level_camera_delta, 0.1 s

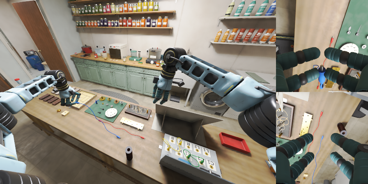R 105 317 376, -18 98 0, -4 -1 -100, 27, tips 19 -22 131, 19 22 131, -19 22 131, -19 -22 131. L -451 450 482, 5 100 6, 18 -7 98, 5, tips 19 11 109, 19 -10 109, -19 -11 109, -19 11 109. Base. Camera 729, 0 59 81, 100 0 0

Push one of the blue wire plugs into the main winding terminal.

R500510504501467491500t500500500i500500500m500500500r500500500 L551486491497505489501t500500500i500499500m500507496r500494496 B500500500
